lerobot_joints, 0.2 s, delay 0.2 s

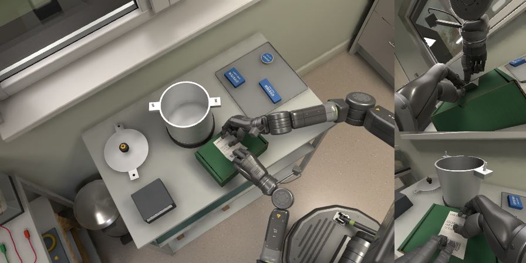R joints 66 24 -56 92 32 -62 85, 646 -21 97, 19 58 -79, 96 -27 4, 12, tips 15 27 125, 15 66 126, 7 43 74, -10 40 66, -22 39 60. L joints 48 23 -64 110 -34 -60 77, 581 3 98, 76 -19 -62, -62 8 -78, 0, tips 15 -40 124, 24 -50 126, 6 -52 125, -10 -43 56, -22 -41 51. Torso joints 190. Base. Camera 366 349 1294, 30 -26 -92, -81 -58 -10
{"right_j1.pos": 66.4, "right_j2.pos": 24.4, "right_j3.pos": -56.4, "right_j4.pos": 92.0, "right_j5.pos": 32.0, "right_j6.pos": -62.4, "right_j7.pos": 84.6, "right_grip.pos": 13, "right_thumb_x.pos": 15.0, "right_thumb_y.pos": 27.5, "right_thumb_z.pos": 124.6, "right_index_x.pos": 15.1, "right_index_y.pos": 66.1, "right_index_z.pos": 125.8, "right_middle_x.pos": 6.5, "right_middle_y.pos": 43.0, "right_middle_z.pos": 73.8, "right_ring_x.pos": -10.3, "right_ring_y.pos": 40.1, "right_ring_z.pos": 65.8, "right_little_x.pos": -21.7, "right_little_y.pos": 38.7, "right_little_z.pos": 59.9, "left_j1.pos": 47.7, "left_j2.pos": 23.4, "left_j3.pos": -64.1, "left_j4.pos": 109.9, "left_j5.pos": -34.3, "left_j6.pos": -59.7, "left_j7.pos": 76.6, "left_grip.pos": 0, "left_thumb_x.pos": 15.1, "left_thumb_y.pos": -39.8, "left_thumb_z.pos": 123.6, "left_index_x.pos": 23.9, "left_index_y.pos": -50.0, "left_index_z.pos": 125.5, "left_middle_x.pos": 6.1, "left_middle_y.pos": -51.9, "left_middle_z.pos": 124.9, "left_ring_x.pos": -9.7, "left_ring_y.pos": -43.1, "left_ring_z.pos": 55.6, "left_little_x.pos": -22.0, "left_little_y.pos": -41.4, "left_little_z.pos": 50.8, "t1.pos": 190.2, "forward.pos": 0.0, "left.pos": 0.0, "turn_left.pos": 0.0}

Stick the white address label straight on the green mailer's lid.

{"right_j1.pos": 65.0, "right_j2.pos": 24.1, "right_j3.pos": -56.7, "right_j4.pos": 91.1, "right_j5.pos": 30.7, "right_j6.pos": -60.7, "right_j7.pos": 84.7, "right_grip.pos": 13, "right_thumb_x.pos": 14.5, "right_thumb_y.pos": 27.0, "right_thumb_z.pos": 124.7, "right_index_x.pos": 14.9, "right_index_y.pos": 66.0, "right_index_z.pos": 125.8, "right_middle_x.pos": 6.5, "right_middle_y.pos": 42.7, "right_middle_z.pos": 73.3, "right_ring_x.pos": -10.4, "right_ring_y.pos": 40.3, "right_ring_z.pos": 65.4, "right_little_x.pos": -21.5, "right_little_y.pos": 38.6, "right_little_z.pos": 60.0, "left_j1.pos": 47.7, "left_j2.pos": 23.4, "left_j3.pos": -64.1, "left_j4.pos": 109.7, "left_j5.pos": -34.2, "left_j6.pos": -59.6, "left_j7.pos": 76.7, "left_grip.pos": 0, "left_thumb_x.pos": 16.3, "left_thumb_y.pos": -49.2, "left_thumb_z.pos": 120.1, "left_index_x.pos": 22.3, "left_index_y.pos": -44.2, "left_index_z.pos": 123.3, "left_middle_x.pos": 5.6, "left_middle_y.pos": -46.1, "left_middle_z.pos": 121.9, "left_ring_x.pos": -9.8, "left_ring_y.pos": -43.3, "left_ring_z.pos": 55.5, "left_little_x.pos": -21.6, "left_little_y.pos": -41.4, "left_little_z.pos": 50.7, "t1.pos": 190.1, "forward.pos": 0.0, "left.pos": -0.1, "turn_left.pos": 0.0}
